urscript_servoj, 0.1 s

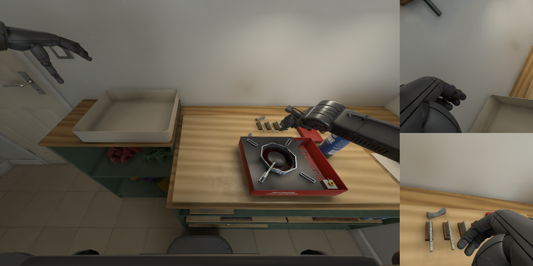R joints 87 77 -94 112 52 -59 90, 542 -360 151, 19 26 -95, 81 -59 0, 21, tips 12 22 104, 20 56 105, 5 56 105, -9 34 56, -18 33 50. L joints 141 76 -116 94 116 -60 -15, 523 358 407, 26 -16 -95, -81 50 -31, 81, tips 13 11 103, 17 -89 104, 3 -90 105, -11 -90 102, -23 -87 86. Torso joints 747. Base. Head 0 48. Camera 132 0 566, 67 0 -74, 0 -100 0
servoj([1.5125, 1.3381, -1.6392, 1.9542, 0.9021, -1.0321, 1.5686]) # right
rq_move(188) # right
set_thumb([0.012, 0.022, 0.104]) # right
set_index([0.020, 0.056, 0.105]) # right
set_middle([0.005, 0.056, 0.105]) # right
set_ring([-0.009, 0.034, 0.056]) # right
set_little([-0.018, 0.033, 0.050]) # right
servoj([2.4585, 1.3296, -2.0162, 1.6467, 2.0322, -1.0386, -0.2571]) # left
rq_move(0) # left
set_thumb([0.013, 0.011, 0.103]) # left
set_index([0.017, -0.089, 0.104]) # left
set_middle([0.003, -0.090, 0.105]) # left
set_ring([-0.011, -0.090, 0.102]) # left
set_little([-0.023, -0.087, 0.086]) # left
set_torso([0.747])
set_base([0.000, 0.000, 0.0000])
set_head([-0.0005, 0.8363])

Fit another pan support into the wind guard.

servoj([1.4860, 1.1331, -1.6282, 1.7144, 0.8085, -1.2481, 1.8484]) # right
set_thumb([0.012, 0.023, 0.104]) # right
set_ring([-0.009, 0.034, 0.055]) # right
set_little([-0.018, 0.033, 0.049]) # right
servoj([2.4584, 1.3302, -2.0160, 1.6465, 2.0331, -1.0390, -0.2577]) # left
set_thumb([0.013, 0.011, 0.104]) # left
set_index([0.017, -0.088, 0.105]) # left
set_ring([-0.011, -0.089, 0.103]) # left
set_base([0.000, 0.000, 0.0002])
